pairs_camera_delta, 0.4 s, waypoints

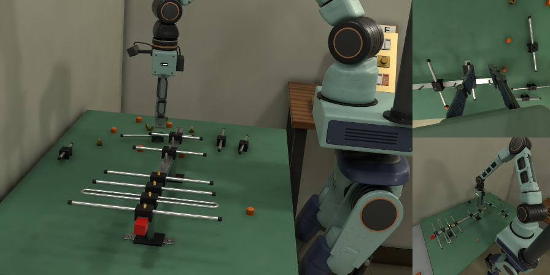R -120 -54 1690, -8 94 33, -8 -34 94, 42. Base. Camera 658, 8 -94 -33

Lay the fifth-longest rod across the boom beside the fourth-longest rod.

position x=-13 y=-11 z=+142 rotation rx=+0.6 ry=-3.9 rz=-1.5 | base forward=+0 left=+0 turn_left=+0.0
